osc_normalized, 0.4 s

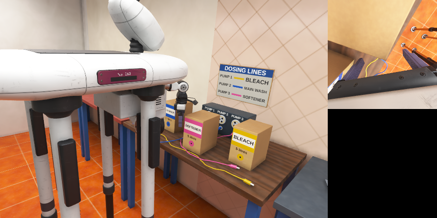R 618 154 172, 2 -4 -100, -78 -62 1, 110. Base. Camera -277 -638 624, 65 70 -30, 74 -67 5

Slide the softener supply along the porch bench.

[0.004, -0.016, -0.011, 0.012, -0.001, -0.016, -1.00, 0.000, 0.000, 0.000]
